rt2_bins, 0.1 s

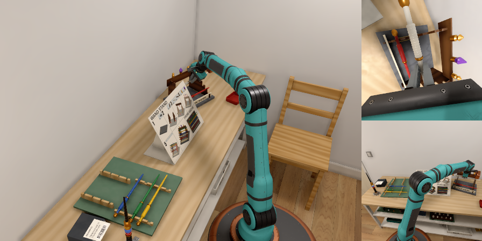R 715 -575 941, 47 -16 -87, 82 -27 50, 9. Camera -17 1121 2004, 34 -72 -60, -90 -44 2

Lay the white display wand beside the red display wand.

0 126 122 118 129 127 127 254
